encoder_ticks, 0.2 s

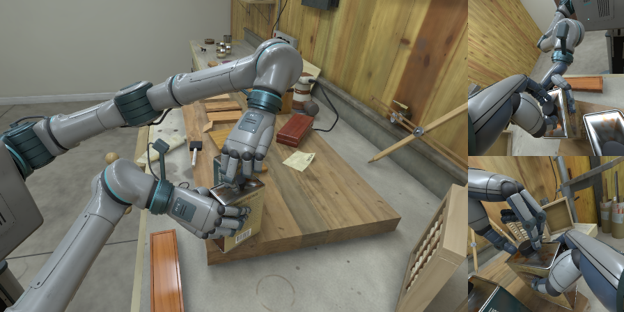R joints 77 9 109 99 -134 -97 167, 590 179 170, 50 72 -48, 82 -57 1, 49, tips 15 11 123, 20 75 123, 4 75 123, -12 74 120, -28 72 108. L joints 111 27 91 37 76 143 43, 592 191 233, 1 1 -100, 28 96 1, 34, tips 17 -23 122, 24 -71 123, 6 -72 123, -8 -29 71, -17 -30 61. Torso joints 771. Camera 676 -215 557, -19 81 -55, 97 24 2
2923,2149,3284,3176,520,942,3949,49,15,11,123,20,75,123,4,75,123,-12,74,120,-28,72,108,3313,2357,3085,2470,2909,3674,2533,34,17,-23,122,24,-71,123,6,-72,123,-8,-29,71,-17,-30,61,771

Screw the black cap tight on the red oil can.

2923,2147,3285,3175,522,941,3949,35,13,54,106,20,48,116,5,58,118,-12,67,119,-27,68,108,3298,2388,3124,2518,2917,3623,2624,44,16,-19,122,23,-76,123,6,-78,123,-9,-31,76,-17,-31,68,771
